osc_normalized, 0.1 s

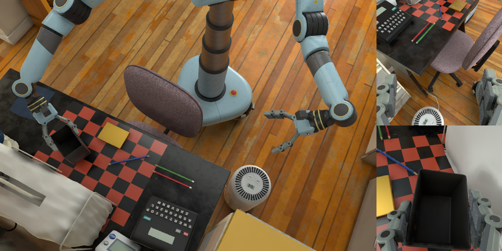R 382 -716 122, 73 30 -62, 49 -86 16, 77. L 587 -31 219, -17 -80 -57, -98 21 0, 104. Camera 851 -388 1153, -36 10 -93, 28 96 0

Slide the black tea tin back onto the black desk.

[-0.012, -0.013, -0.043, -0.001, 0.006, -0.011, -0.30, 0.000, 0.000, 0.000, 0.000, 0.000, 0.000, -1.00]
